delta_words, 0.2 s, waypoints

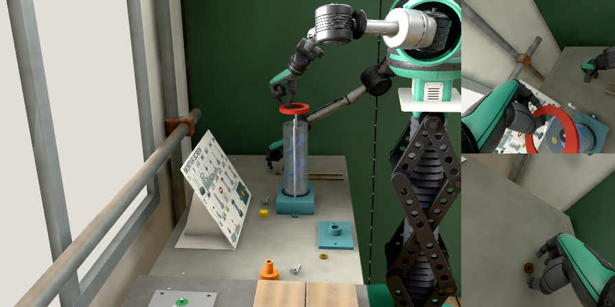R 159 764 2069, 0 100 0, -87 0 48, 26, tips 15 18 124, 15 75 125, 6 43 74, -10 40 66, -21 39 59. L 165 427 1778, 0 100 0, 77 0 -63, 4, tips 15 -34 124, 16 -60 125, 6 -45 63, -10 -43 56, -22 -42 50. Base. Camera 795, -2 32 95, 100 5 0

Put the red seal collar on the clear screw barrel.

R right 0 tipaway 0t500500500i500500500m500500500r500500500l499500500 L near 1 tipaway 0 close 4t502489497i501511497m500500500r500500500l501501501 B500500500
